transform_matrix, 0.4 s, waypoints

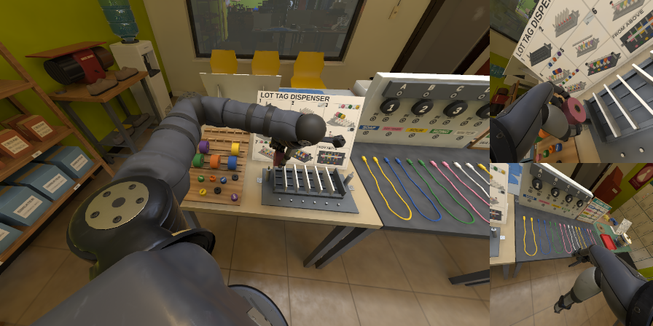R 532 -257 365, 0 0 -100, 100 0 0, 96, tips 15 -12 123, 21 106 124, 4 106 125, -13 107 122, -28 104 102. L 492 274 131, -14 15 -98, -72 -69 0, 33, tips 14 -16 124, 16 -83 125, 6 -45 63, -10 -42 56, -22 -42 51. Base. Head 46 45. Camera 107 57 540, 49 50 -71, 72 -70 0
right matrix: 0.001 1.000 -0.002 0.532 1.000 -0.001 0.001 -0.257 0.001 -0.002 -1.000 0.365; gripper: 0.096; thumb: 0.015 -0.012 0.123; index: 0.021 0.106 0.124; middle: 0.004 0.106 0.125; ring: -0.013 0.107 0.122; little: -0.028 0.104 0.102
left matrix: 0.681 -0.720 -0.137 0.492 -0.704 -0.694 0.148 0.274 -0.202 -0.004 -0.979 0.131; gripper: 0.033; thumb: 0.014 -0.016 0.124; index: 0.016 -0.083 0.125; middle: 0.006 -0.045 0.063; ring: -0.010 -0.042 0.056; little: -0.022 -0.042 0.051
base: 0.000 0.000 0.000
head: 0.802 0.794

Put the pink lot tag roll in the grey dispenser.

right matrix: 0.001 1.000 -0.001 0.532 1.000 -0.001 0.001 -0.256 0.001 -0.001 -1.000 0.365
left matrix: 0.680 -0.721 -0.137 0.496 -0.706 -0.693 0.142 0.260 -0.197 0.001 -0.980 0.095; gripper: 0.017; thumb: 0.014 -0.035 0.121; index: 0.017 -0.063 0.123; middle: 0.007 -0.044 0.064; ring: -0.010 -0.043 0.056; little: -0.021 -0.041 0.052
head: 0.799 0.794
